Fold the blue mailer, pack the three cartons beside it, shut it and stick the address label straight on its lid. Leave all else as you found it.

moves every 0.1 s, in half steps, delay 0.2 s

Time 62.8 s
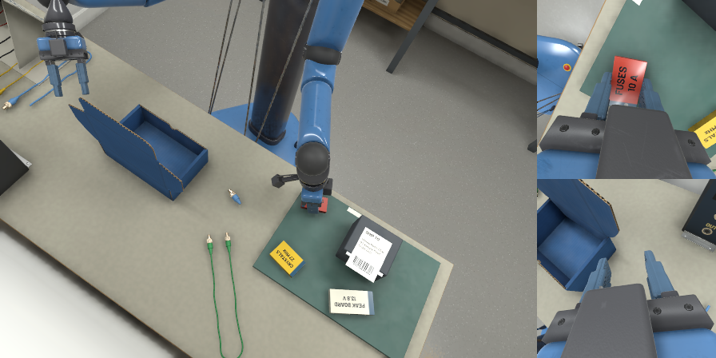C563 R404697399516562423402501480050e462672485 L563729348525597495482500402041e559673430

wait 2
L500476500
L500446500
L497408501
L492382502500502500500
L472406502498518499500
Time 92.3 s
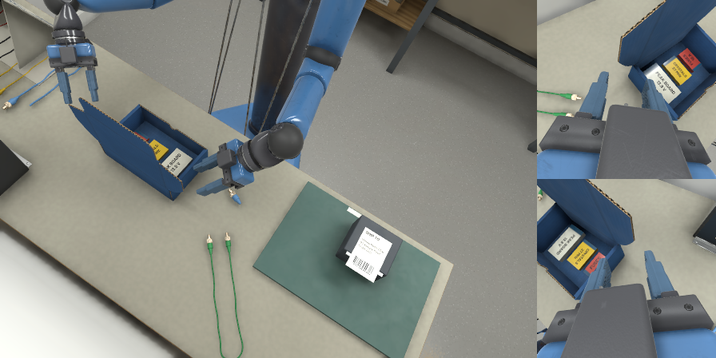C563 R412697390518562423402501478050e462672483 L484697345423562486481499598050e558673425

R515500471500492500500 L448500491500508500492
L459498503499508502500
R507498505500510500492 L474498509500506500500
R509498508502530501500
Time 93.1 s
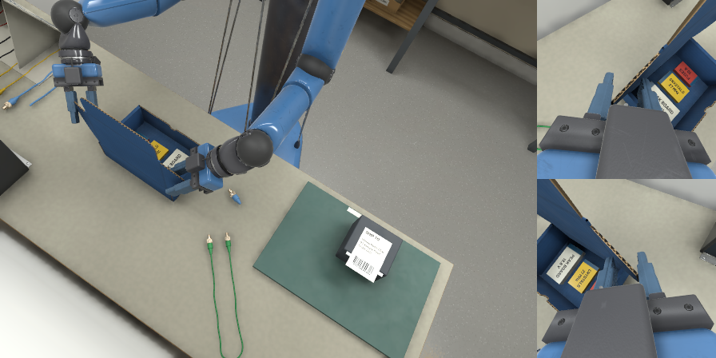C563 R416697380504563422400501495031e468673486 L469697343423563487483499598036e555673420

R517498500499542502492 L501500516498456499492
R519500501499542502500 L498500518498458499500
R517500500500542500493 L493498517499458502492
R518500495500542500500 L493498517499458502500
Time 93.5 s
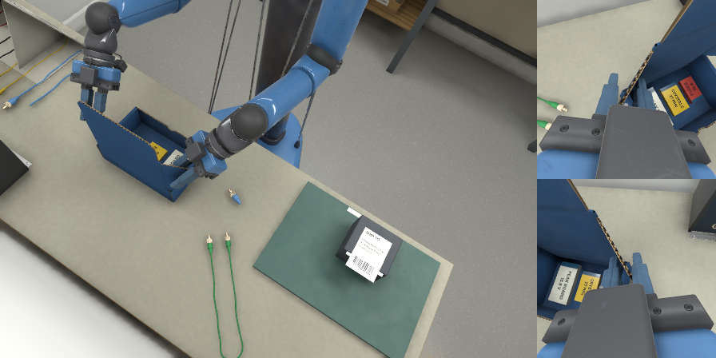C563 R419697381479563425404500528017e474673492 L470697346432563463451500587023e561673429

R511498495499534502500 L493500514500458500493
R505498496500516500497 L490500515500456500494
R499500502500492500537 L490498510500466500500
R494500508500466500500 L495498504500484500500
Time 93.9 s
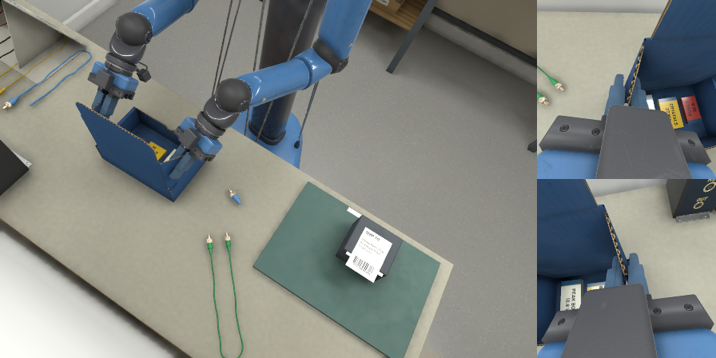C563 R423697380459563433415500552008e474673493 L468697349448563443426500567009e563673428

R494500513501450498500 L502500501500508500538
R491500516500446500500 L509500501500534500500
R494498513497458501500 L516500499502550501500
R498496506 L519500496502554501500
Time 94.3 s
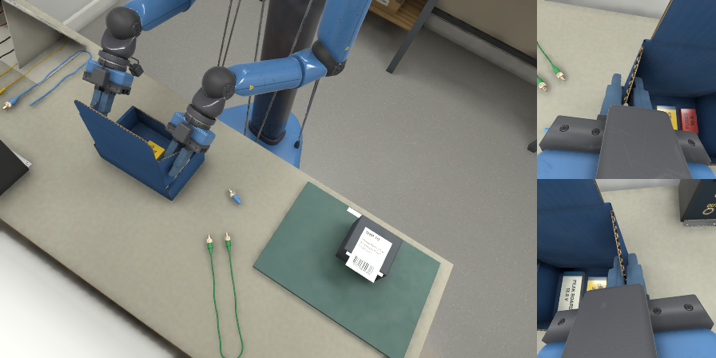C563 R421697382480563425404501527011e474673493 L468697350450563441424500564031e564673429

R502498501500496500500 L517498497499542502500
L507496500
L501498503500504500500
hold
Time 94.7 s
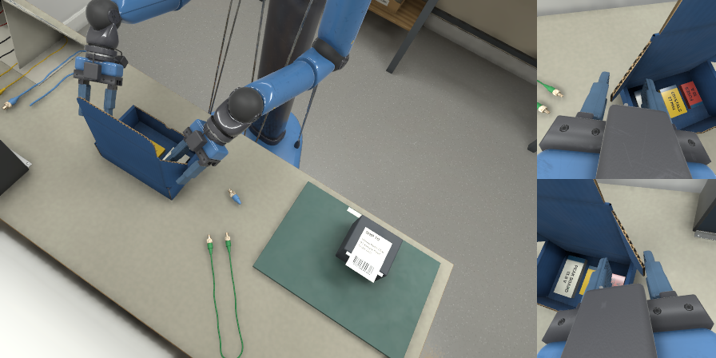C563 R421697384490562422401501514048e474673492 L472697350433563461449499586048e564673431

hold
R500500500
L501500498
hold
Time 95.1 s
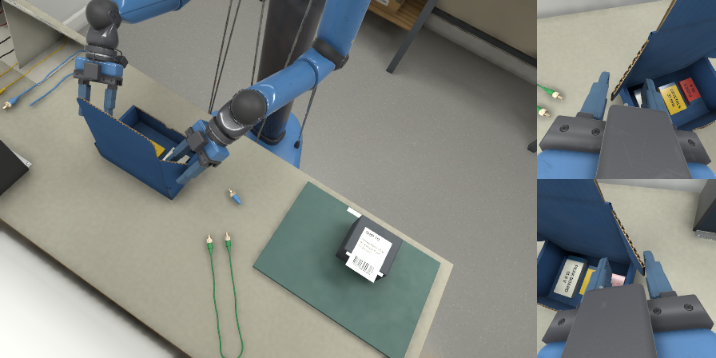C563 R421697384490562423401501514048e474673492 L471697350433563461449499586048e564673431

hold
R500500500 L500498500
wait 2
R496502527499496502500 L528500512497498501500
R490502554496492502500 L554502520496494502500
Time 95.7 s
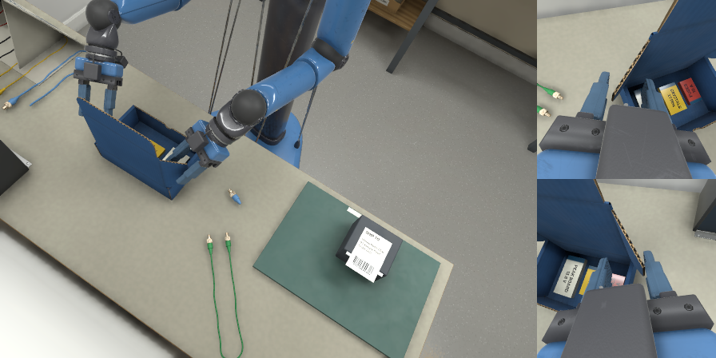C563 R421697384490562423401501514048e474673492 L471697350433563461449499586048e564673431

R479498559495490504500 L565502515496496502500
R464500548498490503500 L562498499496498502500
R447500527499492502500 L548500472499502502500
R438502506500490500500 L530502450500508500500
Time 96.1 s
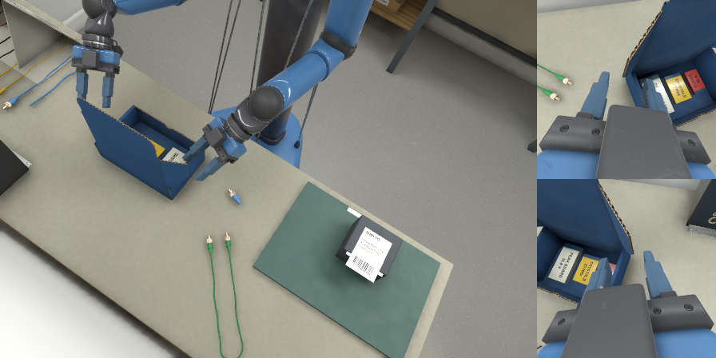C563 R416697395494560420400499507048e477673495 L485697352433560457447501585048e570671442

R445502482501486498500 L504502437500508500500
R459498460499480502500 L485500441497506501500
R490484433490466510500 L471494465485506507500
R519470416481452516500 L464488492477510513500
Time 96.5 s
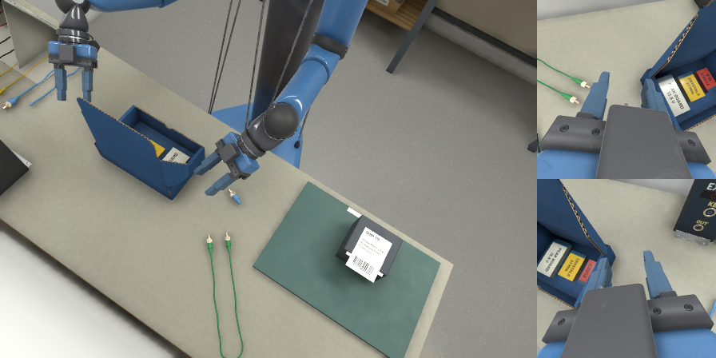C563 R404697392503560420400499495048e466673487 L487697340430560461452501588048e563673435

R534476441487442515500 L467490523483526508500
R533490474498436511500 L473494540491546499500
R525498488504436508500 L471496536495558494500
R520498489505442506500 L465498522494564491500
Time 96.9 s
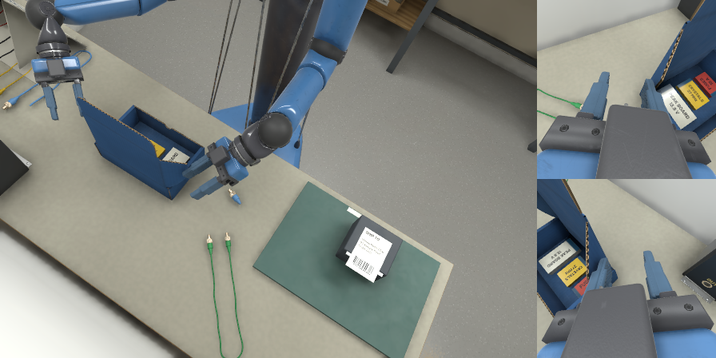C563 R410693379532554422412487455048e453669475 L479695343420552469471511595048e562673432

R520500489505450506500 L464498517495568489500
R521500490504458505500 L465498515495568489497
R519500494502472504500 L464498517496568492500
R514498497502484504500 L466500518496564492494
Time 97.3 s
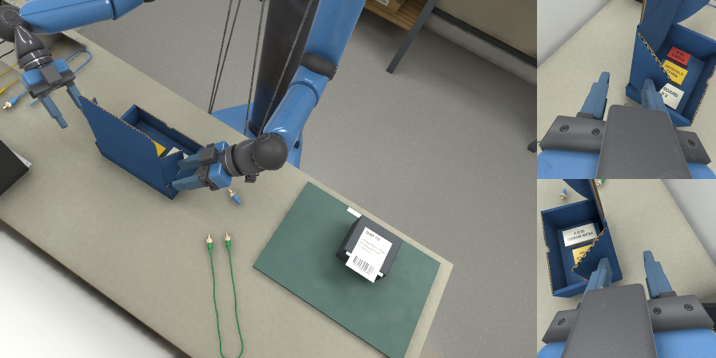C563 R414693377556559442437485424048e441662464 L472695347418557509521515597048e553673414

R508498498502492501500 L469500517496550492500
L470500518497534493500
L474502516507510493494
R502500501 L479502512513492492500
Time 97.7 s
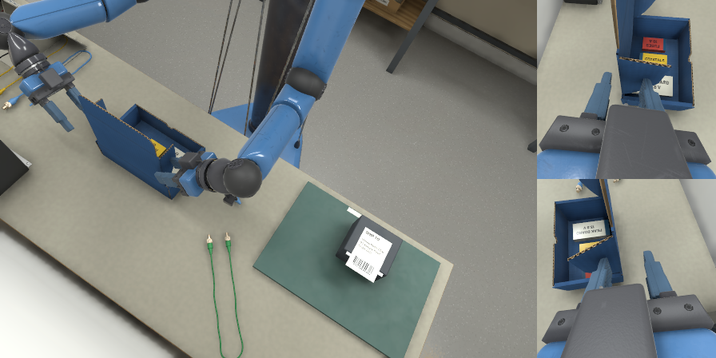C563 R416693376560560447444485419048e440660461 L465695351431562537557516580042e544668399

L485500511516486491496
L487498513516488491500
L489500509509494494497
L492500504
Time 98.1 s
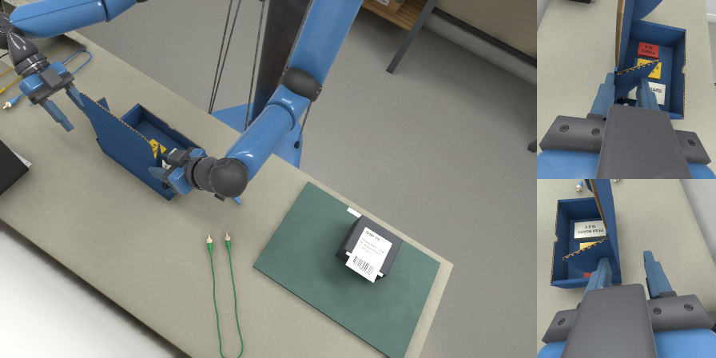C563 R415693377560560447444485419048e439660461 L462695353432562539552503585033e542668398

hold
hold
hold
L491500499499514502492
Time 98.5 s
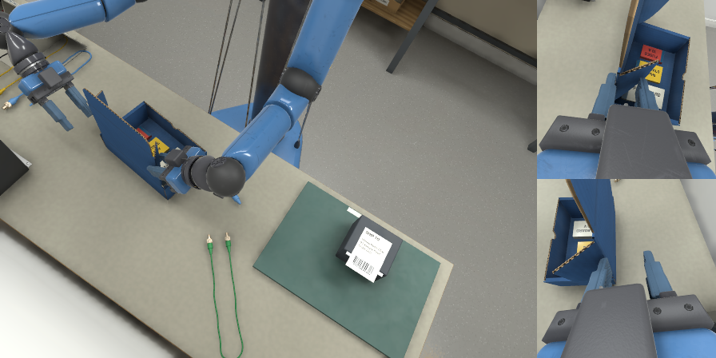C563 R415693377560560448444485419048e439660461 L461695353432562540552502586030e542668398

L486500495499526502500
L482500495499518502492
L482500498500506500500
L488502504500502500493
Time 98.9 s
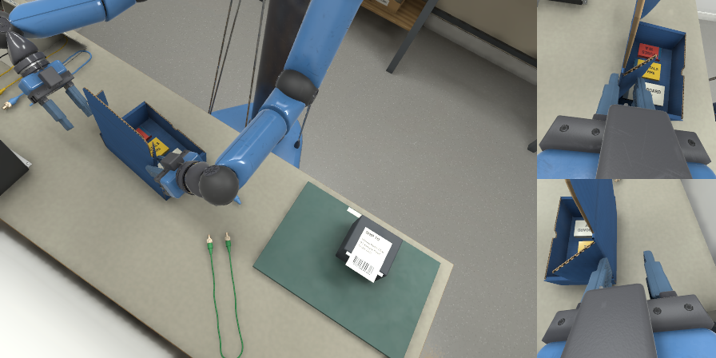C563 R415693377560560448444485418048e439660461 L459695352437562547561503579017e538665392

hold
L494502508500500500495
hold
L494502505500500500497
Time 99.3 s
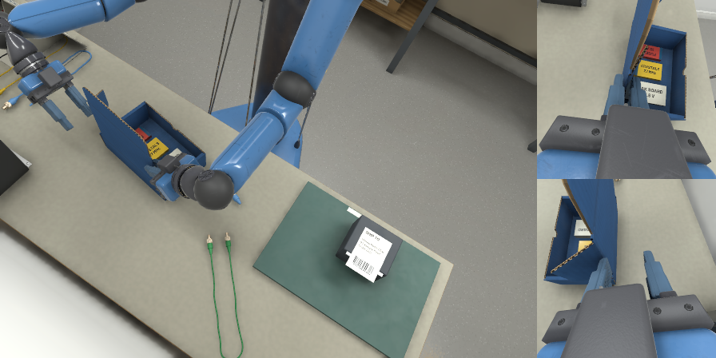C563 R415693377560561448444485418048e439660461 L459695351437561548562503578006e537664391

hold
hold
hold
hold
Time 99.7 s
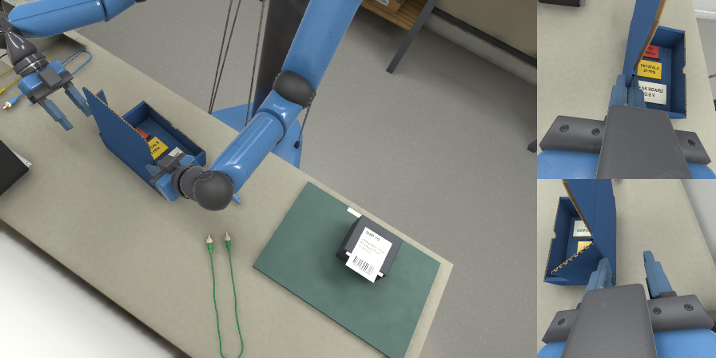C563 R415693377560561448444485418048e439660461 L459695351438561549563502578005e537664391

R500502522500512500500
R494500547500518500500
R503500538500514500500
R517500514 L499500502497494501500
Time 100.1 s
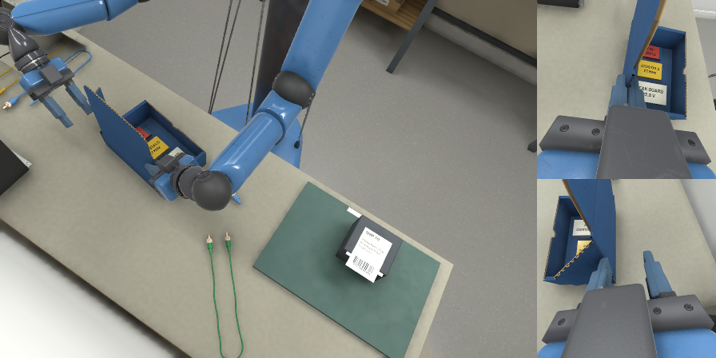C563 R414693382557561444439485422048e442663466 L458695352438561549564503577006e537664391

R525502505495502504500 L504502505491494506500
R528506509490500508500 L509504508481496514500
R532510517484500513500 L515506517471496521500
R534512521478500519500 L519508525464496528500
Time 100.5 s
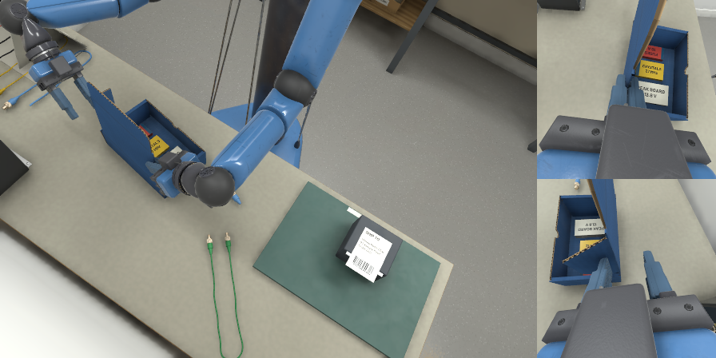C563 R418693385553561441438480424048e448667471 L459695353434560545563511577005e540666395

R534516525475500519500 L520514531457496534500
R530520528472500520500 L522520532455498537500
R525528527473502522500 L521524529454500539500
R521532522473502522500 L521528526455500537500
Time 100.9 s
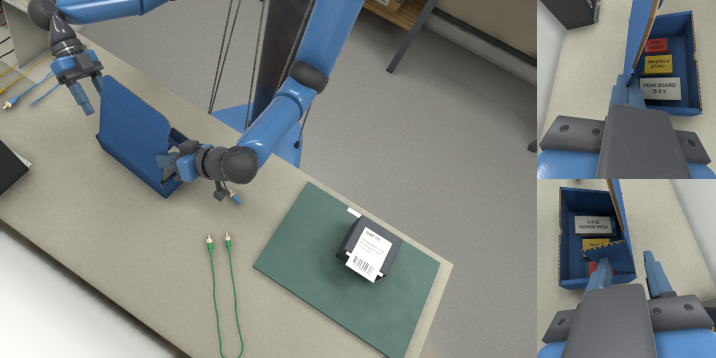C563 R425697391545556430443458429048e460671482 L464697359420554526554549568005e551672413

R518534520473502522500 L517532524458498537500
R511528520476502520500 L515530520460498533500
R492494529493506517500 L509520511476500520500
R477456537513514516505 L502508504493500507500
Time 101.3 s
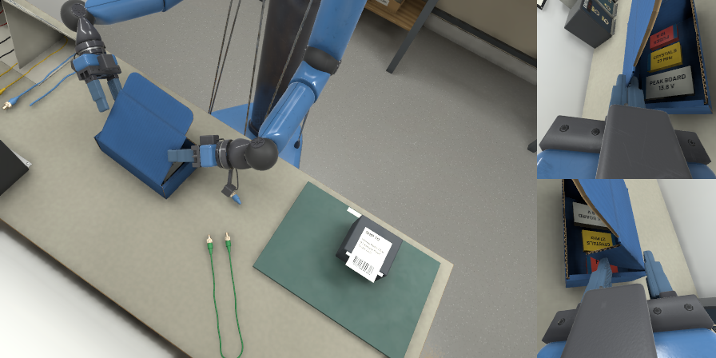C563 R429704396536548420452436440048e472673491 L468703364407536511536580547005e560673428

R492442529533526523500
R514440519547536530509
R526432515552540533500
R528426516552540533503
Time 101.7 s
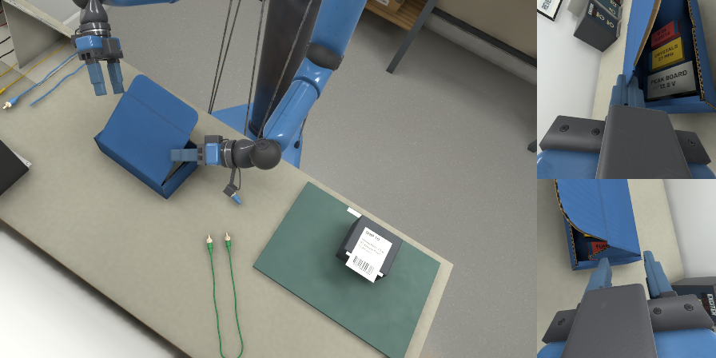C563 R428693402512569429452441435057e478673496 L468704365406534510534583544004e560673429

R534430507546538532500
R550440491540534527500
R572462462528524516500
R592488432513510506500
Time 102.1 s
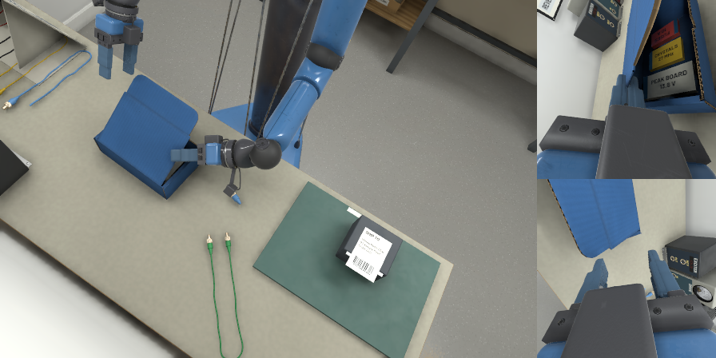C563 R436678404476588459445453431060e473673489 L468704365406533509534583544004e560673429

R603506418
R605510414
R576508436
R534504472
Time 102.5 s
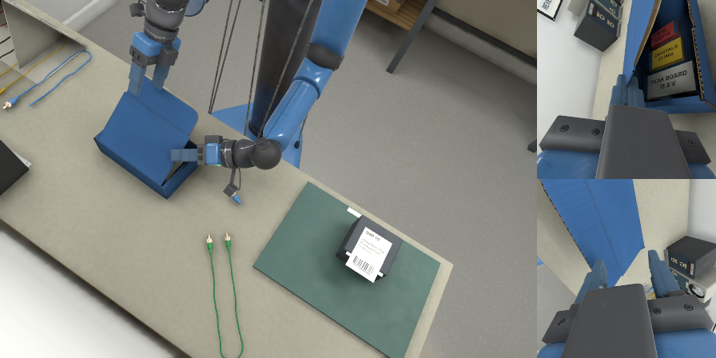C563 R458677388470589465443454431060e475671473 L468704365406533509534583544004e560673429

R506502495
hold
hold
hold
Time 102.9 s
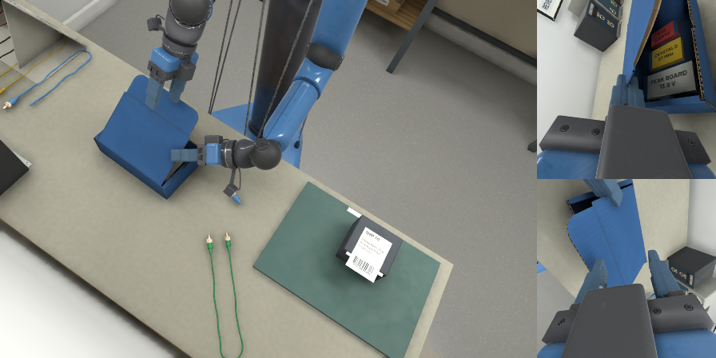C563 R462678384471589465443455431060e476670470 L468704365406533509534583544004e560673429

R491524499500494500500
R483546500500488500500
R489542505
R500528507
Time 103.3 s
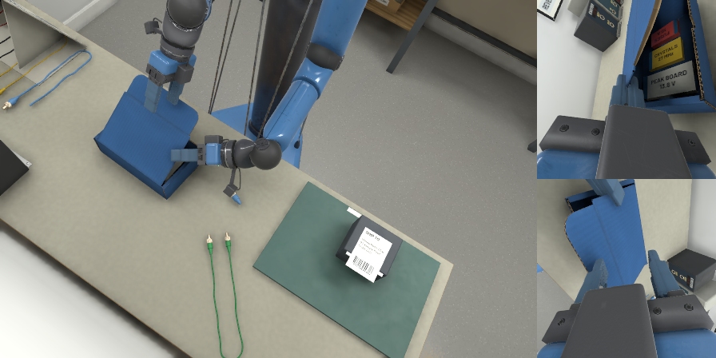C563 R460683384473589464447455429060e475671474 L468704365406533510534583544004e560673429

R505522506
R505524506 L501500498
R504528505
R502532504
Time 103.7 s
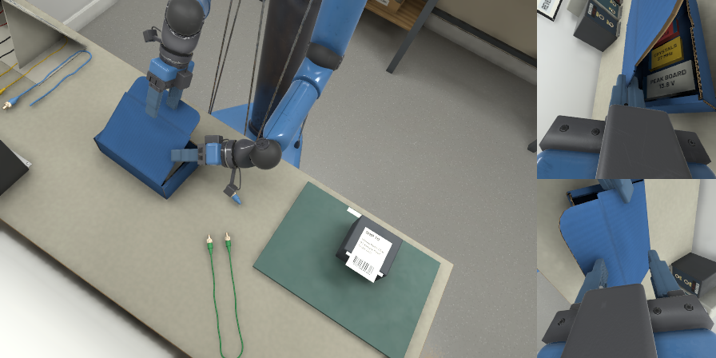C563 R461688386473589463447455428060e475672478 L468704365406534509534583543005e560673429

R498534499
R496534495
R492532490
R491528489
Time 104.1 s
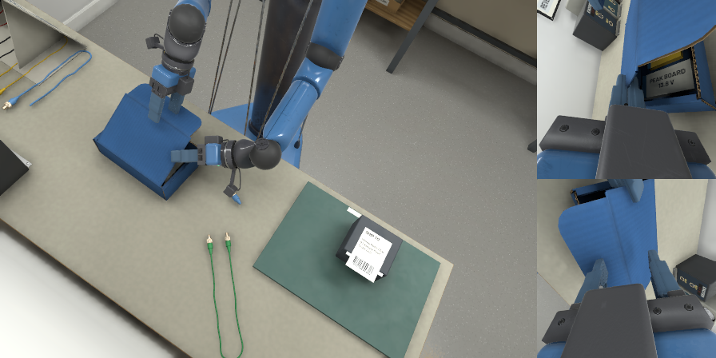C563 R461694386474589464447455428060e475672481 L468705364406534509534584543005e560673429

R489524485
R485522483
R485520480
R485516480
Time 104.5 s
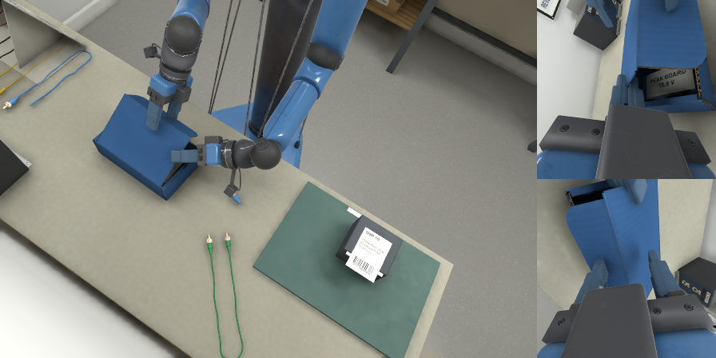C563 R459698383474590464447455428060e474672480 L468704364406534508534583543005e560673429

R487508487
R495502494
hold
hold
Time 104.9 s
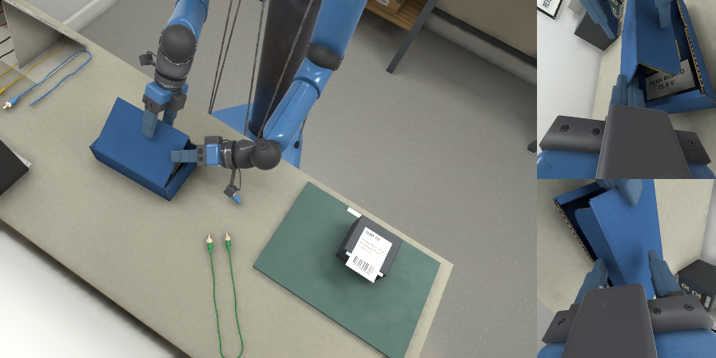C563 R457701380474590464447456428060e474672478 L468704364406533509534583544004e560673429

R498514496499490502500 L503506507492502504500
R496528495499480502500 L503512509483502510500
R498532499497486501500 L505516511482502512500
R499528502 L506516509482502512500
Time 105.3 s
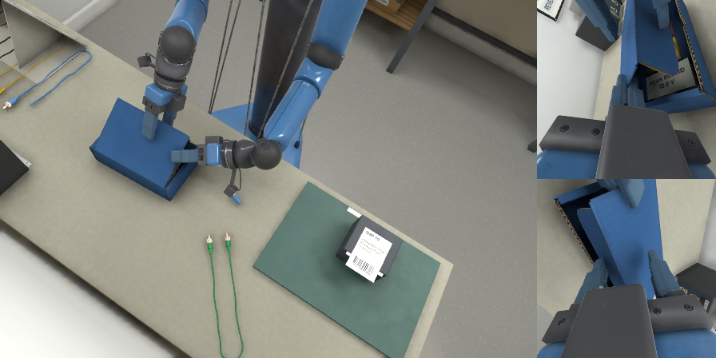C563 R457703380476590462453456424061e474672479 L468705365405530507531587539004e561673430

R499526502 L506516509482502509500
R502522504502500501510 L504516508484500509500
R512508521507500497500 L504510505491502506500
R523496537510500492500 L502506504
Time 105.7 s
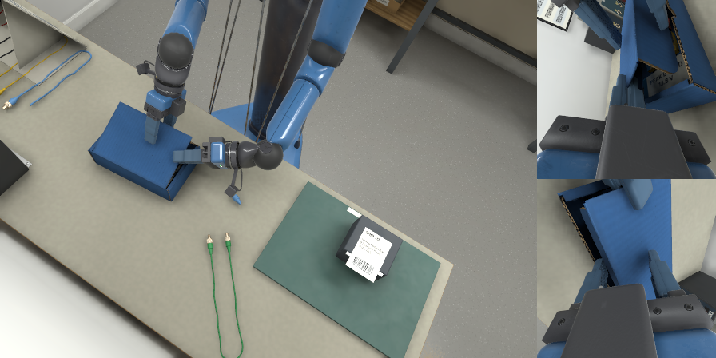C563 R457709381478590462455456423061e474673482 L469708366403523503523593527004e562673432

R525492541513502492500 L502504504
R522494535512500493500
R514496519
R504500508503500499500
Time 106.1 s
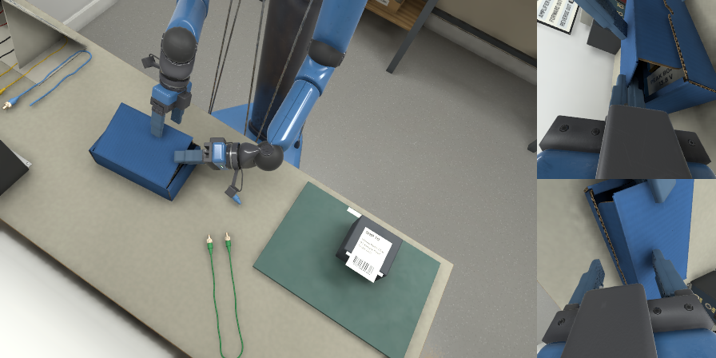C563 R462708389482594469452465420071e474673484 L469709366403522504522594526004e562673432

hold
hold
L498502499498498499512
hold
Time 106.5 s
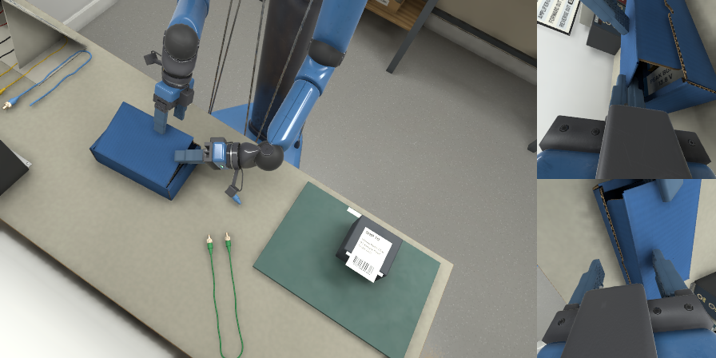C563 R463708390482594470452465419071e474673485 L469709367403522504523594526004e562673432

R500500500 L500500500500500500500
hold
L502498497
L521498488
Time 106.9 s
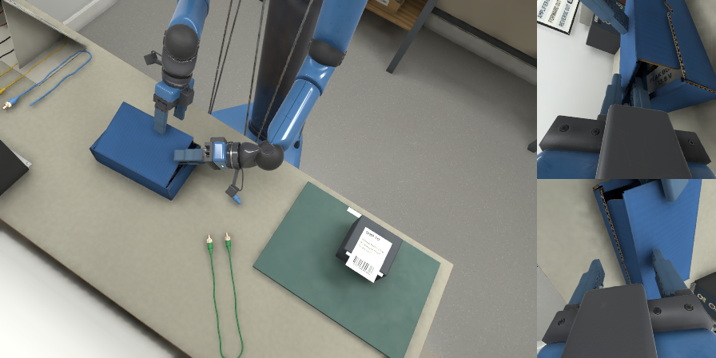C563 R463708390482594471452466419071e474673485 L469709367403523503523594525017e562673432

L542498478501498498500
L563500465511494491500
R499502502 L572500455524488483503
R500510507501492498500 L568500450541478468500
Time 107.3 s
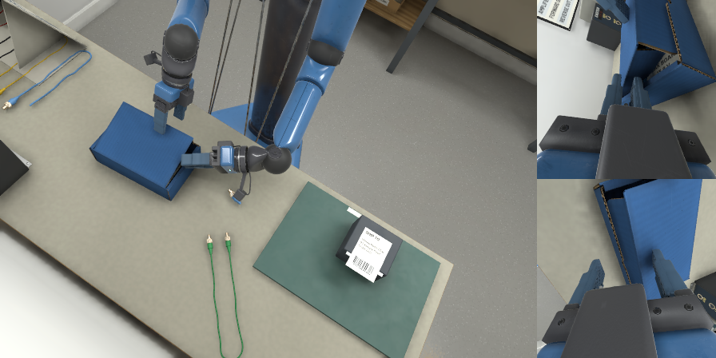C563 R463708390482594470452466419071e474673485 L478709362403526502525592529016e561673433

R498520513504486498500 L562504453555468455504
R498528513508490496500 L561502454560462451500
R500532510508498496500 L563502454560460451506
R501528506508500496500 L566502450554452452500
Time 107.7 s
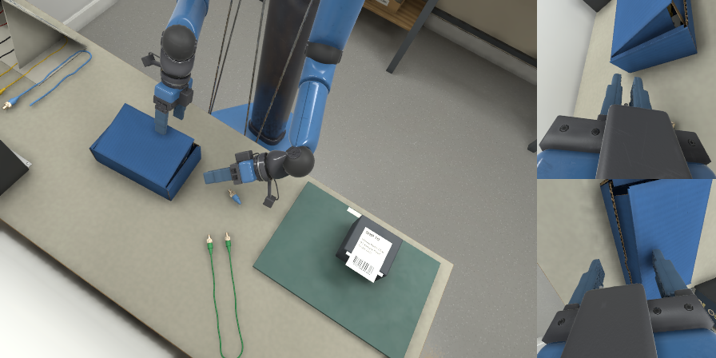C563 R462712392486595472458469415071e474673486 L493709351415553497537564567020e559673431

R502524504508500496500 L567500449547442452500
R502520501 L568498450544438453500
R500516500503500499500 L569498453542438453504
L570496451533434455500
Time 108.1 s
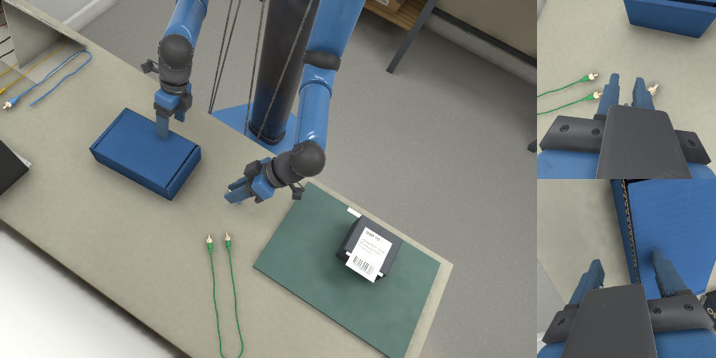C563 R463717393488596476457473414071e474673486 L508709340441580493517522596022e557673423

R500502500 L569494448525428457500
L571494449519426455500
L570494451516426455504
L570492451507424458500
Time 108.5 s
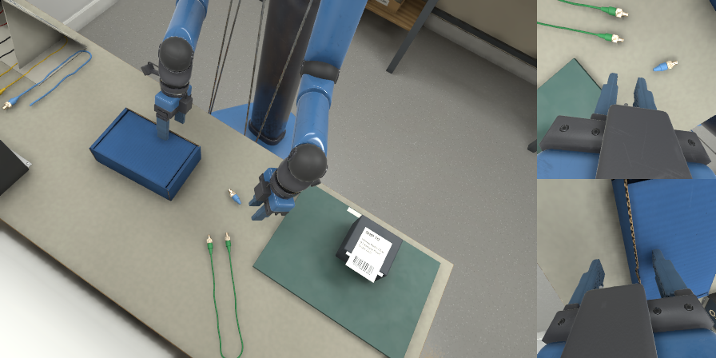C563 R463718393488596477457474414071e474673485 L524709330475596489468503595026e555672411

L570490451499424458500
L570488451492424458500
L570488451485424458504
L570488451479424459500
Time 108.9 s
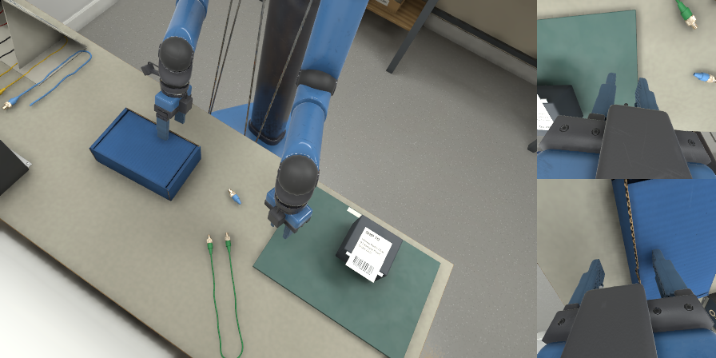C563 R463718393488596477457474414071e474673485 L540707319513598487424518562030e552670401

L569486453475426459500
L569482453465432459500
L568482450456436458504
L567482452453438458500
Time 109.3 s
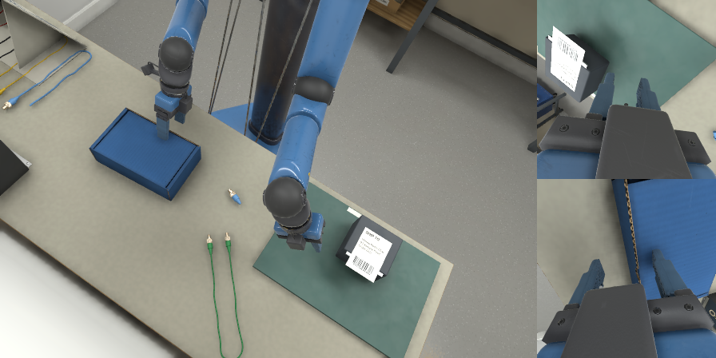C563 R463718393488596477457474414071e474673485 L556704309549586487414550508034e548667392

L562482455456442462500
L538488473471464475500
L511494491
hold
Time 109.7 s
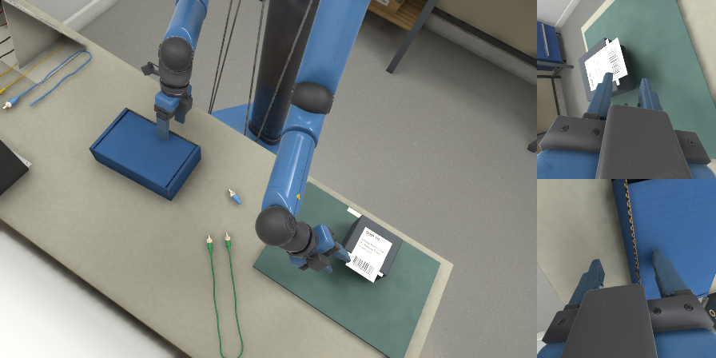C563 R463718393488597477457474414070e474673485 L568700300574566490436566460038e546662383

hold
hold
hold
hold
L498502499
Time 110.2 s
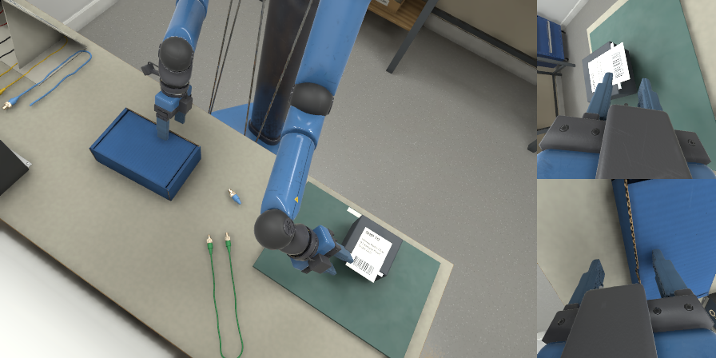C563 R463718393488596477457474414071e474673485 L568700300575566490437566459038e546662383

hold
hold
hold
L515514493497498476500
L528528488494498452500
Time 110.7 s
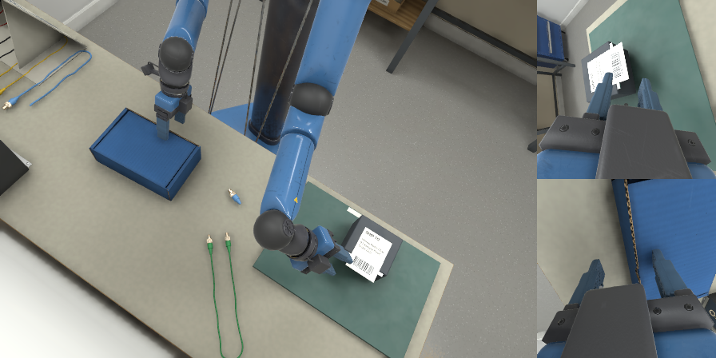C563 R463718393488596477457474414071e474673485 L568701300575566490437566459038e546662383

L525526488494500452500
L518518491494500462500
L518516495494498467500
L523514509496498478500
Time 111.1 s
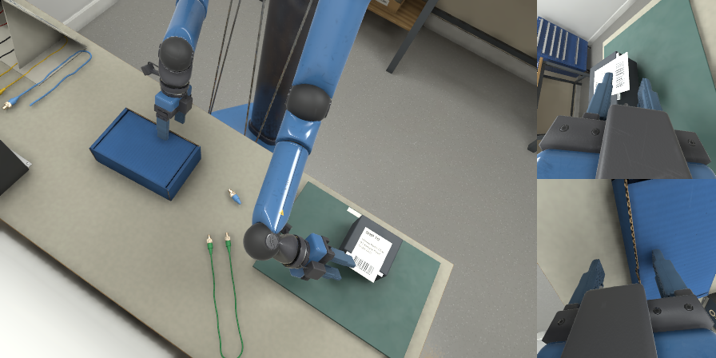C563 R463718393488597477457474414070e474673485 L573705298591540489459580456038e542658376

L533508523498500492492
L530504523
L514498512
L502496501500500500492
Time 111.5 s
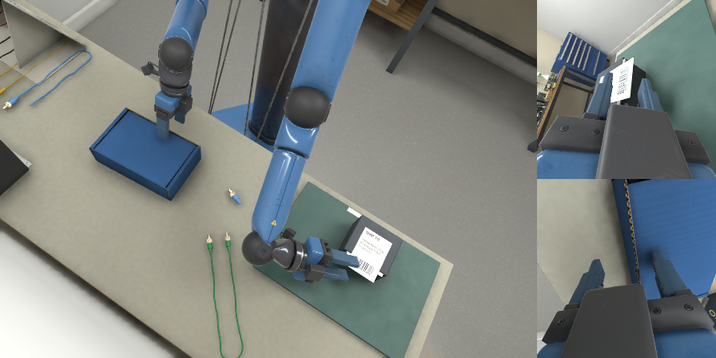C563 R463718393488597477457474414071e474673485 L579708300596527489471584454038e544659377

L498498499
L498500499501500498492
hold
L500498500500500500493
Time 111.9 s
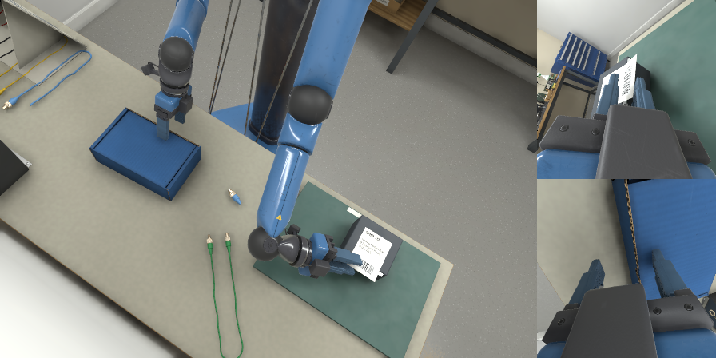C563 R463718393488597477457474414070e474673485 L580707301596527489471584454017e544659378

hold
L500500500500500500497
hold
L500502500500500500497
